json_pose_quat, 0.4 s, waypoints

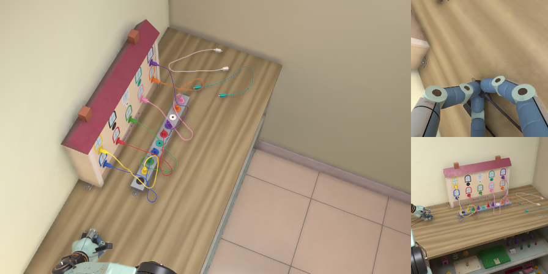R 647 -118 825, 13 -67 -73, -14 72 -68, 4, tips 0 -7 143, 11 4 145, -11 4 145. Base. Camera 181 233 2420, 14 -47 -87, -93 -36 4
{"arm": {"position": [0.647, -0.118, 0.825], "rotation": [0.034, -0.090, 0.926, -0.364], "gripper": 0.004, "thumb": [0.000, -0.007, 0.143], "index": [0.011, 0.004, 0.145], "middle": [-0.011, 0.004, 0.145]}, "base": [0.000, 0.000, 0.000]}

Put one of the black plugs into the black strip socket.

{"arm": {"position": [0.647, -0.118, 0.837], "gripper": 0.008, "thumb": [0.000, 0.007, 0.135], "index": [-0.013, -0.007, 0.127], "middle": [0.013, -0.007, 0.127]}}
